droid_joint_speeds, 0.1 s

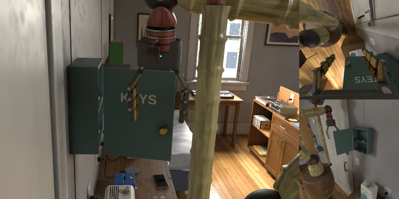R joints -80 -33 20 97 -9 96 94, 121 263 1596, 15 -3 -99, 25 97 1, 100. Torso joints 444. Camera -542 347 1812, 96 -9 -26, -8 -100 4

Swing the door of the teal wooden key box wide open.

done
